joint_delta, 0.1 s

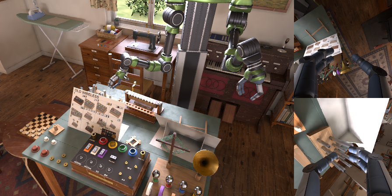R joints 64 -1 116 -8 -105 -25, 275 -650 233, 46 -59 -67, 59 -36 72, 29, tips 0 -23 145, 12 22 147, -12 22 147. L joints -14 57 79 -34 -105 -148, 693 123 532, 1 5 -100, 80 60 4, 44, tips 0 31 145, 12 -31 147, -12 -30 147. Torso joints 729. Base. Camera 1479 -376 1133, -77 0 -64, -3 100 3

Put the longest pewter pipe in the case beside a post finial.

R500539480574477771499t500500500i500501500m500500500 L500500500500500500499t500500500i500500499m500500500 B500500500
